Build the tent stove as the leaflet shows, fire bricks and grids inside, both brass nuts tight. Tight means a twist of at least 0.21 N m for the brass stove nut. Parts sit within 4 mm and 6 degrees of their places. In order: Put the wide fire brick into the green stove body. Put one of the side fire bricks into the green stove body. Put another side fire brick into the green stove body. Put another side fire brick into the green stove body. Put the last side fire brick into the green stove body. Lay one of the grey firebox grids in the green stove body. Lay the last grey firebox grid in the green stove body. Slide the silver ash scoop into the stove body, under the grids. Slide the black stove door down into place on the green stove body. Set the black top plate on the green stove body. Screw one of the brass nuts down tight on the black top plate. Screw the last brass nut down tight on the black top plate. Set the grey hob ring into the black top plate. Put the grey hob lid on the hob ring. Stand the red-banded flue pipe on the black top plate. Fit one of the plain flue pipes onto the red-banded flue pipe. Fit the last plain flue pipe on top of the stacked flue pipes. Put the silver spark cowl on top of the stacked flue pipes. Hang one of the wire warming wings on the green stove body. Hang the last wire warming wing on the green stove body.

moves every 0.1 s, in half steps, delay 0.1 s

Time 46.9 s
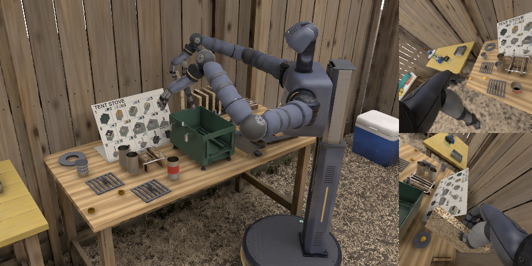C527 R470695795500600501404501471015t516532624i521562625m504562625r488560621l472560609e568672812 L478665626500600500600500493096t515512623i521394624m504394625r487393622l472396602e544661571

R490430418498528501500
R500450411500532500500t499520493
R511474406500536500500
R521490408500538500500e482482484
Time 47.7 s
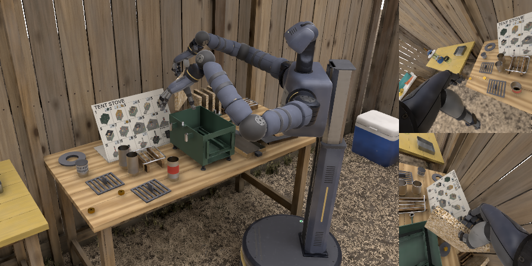C527 R476682759500600501402500521015t516532624i521562625m504562625r488561622l472560609e557663804 L477665626500600500600500493096t515512623i521394624m504394625r487393622l472396602e544661571

R557506438500534500500
R548510451500528500500t499519493
R534512469499520498500
R520512482499510498500
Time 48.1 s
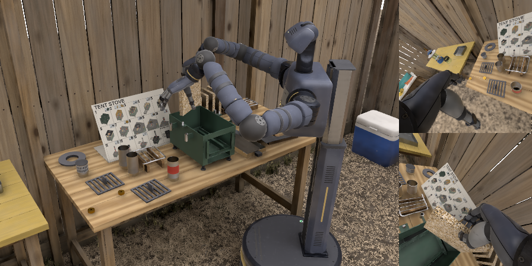C527 R487684747500600501410499543015t516532624i521562625m504562625r488561622l472560609e553662800 L478665625500600500600500493096t515512623i521394624m504394625r487393622l472396602e544661571

R508504494499504498500
R502498499
hold
hold
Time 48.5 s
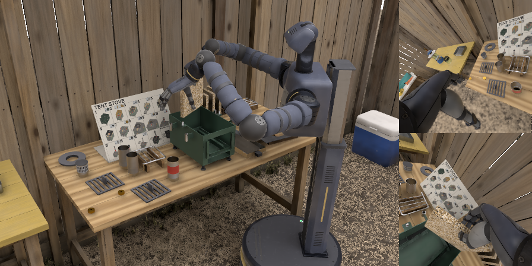C527 R488686745501600500411500546015t516532624i521562625m504562625r488561622l472560609e552663799 L477665626500600500600500493096t515512623i521394624m504394625r487393622l472396602e544661571

hold
R501512497501498502500e504500505
R499528498499500503500
R496542506499506503500
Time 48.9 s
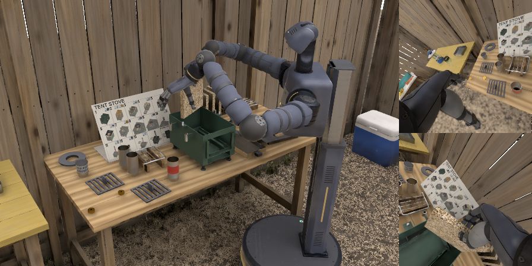C527 R488688745500600500411500545015t516532624i521562625m504562625r488561622l472560609e552663799 L477665626500600500600500493096t515512623i521394624m504394625r487393622l472396602e544661571

R493550512501514502500
R487552519504526503500
R483548526504534503500
R480544527502536504500t498519493
